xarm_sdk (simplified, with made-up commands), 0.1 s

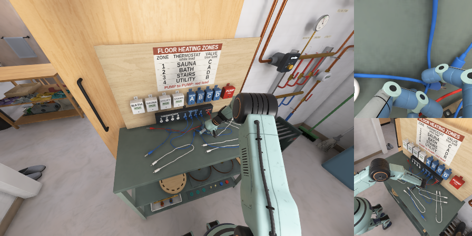R 575 -173 0, 28 35 -90, 56 70 44, 32, tips 0 29 102, 19 11 133, -19 11 133. Base. Camera 53 186 685, 72 -21 -66, -29 -96 0
arm.set_servo_cartesian([574.5, -173.4, -0.3, 153.7, -0.1, 141.2])
arm.set_gripper_position(191)
arm.move_thumb(0.0, 28.6, 102.4)
arm.move_index(18.9, 11.0, 132.7)
arm.move_middle(-18.6, 10.5, 132.8)
base.move(0.0, 0.0, 0.0)

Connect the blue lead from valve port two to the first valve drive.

arm.set_servo_cartesian([577.9, -170.0, -0.3, 153.6, -0.1, 141.1])
arm.set_gripper_position(190)
arm.move_thumb(0.0, 28.3, 102.2)
arm.move_index(19.2, 11.1, 132.9)
arm.move_middle(-19.5, 11.2, 133.1)
base.move(-0.1, 0.0, 0.0)
